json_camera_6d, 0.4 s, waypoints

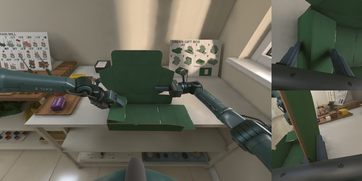R 118 -13 587, -100 1 2, 1 -58 81, 2. L -105 80 556, 43 45 78, 90 -21 -38, 67. Base. Head 0 39. Camera 480, 0 -78 -63
{"right": {"position": [0.118, -0.013, 0.587], "rotation": [-0.016, -0.814, -0.581, 0.013, -0.581, 0.813], "gripper": 0.002}, "left": {"position": [-0.105, 0.080, 0.556], "rotation": [0.008, -0.869, 0.496, 0.902, -0.208, -0.379], "gripper": 0.067}, "base": [0.000, 0.000, 0.000], "head": [-0.001, 0.681]}

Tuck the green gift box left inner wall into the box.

{"right": {"position": [0.116, -0.011, 0.589], "rotation": [-0.021, -0.816, -0.577, 0.012, -0.577, 0.816], "gripper": 0.000}, "left": {"position": [-0.106, 0.088, 0.561], "rotation": [0.017, -0.863, 0.506, 0.911, -0.195, -0.363], "gripper": 0.067}, "base": [0.000, 0.000, 0.000], "head": [-0.002, 0.681]}
